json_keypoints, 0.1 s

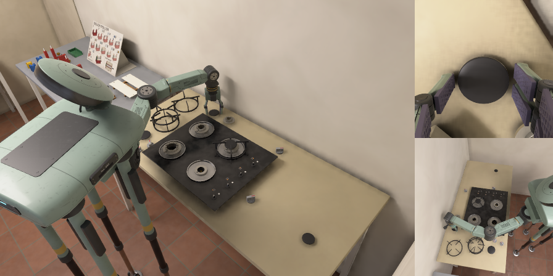R 873 -89 841, 0 1 -100, 51 -86 -1, 69. Base. Camera -442 -815 1972, 64 38 -66, 45 -89 -8
{"arm": {"points": [872.7, -89.4, 961.3, 849.7, -50.6, 841.6, 895.3, -126.6, 841.0]}, "base": [0.0, 0.0, 0.000]}

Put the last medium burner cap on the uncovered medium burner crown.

{"arm": {"points": [872.8, -89.4, 961.5, 855.1, -59.5, 841.7, 890.1, -117.8, 841.2]}}
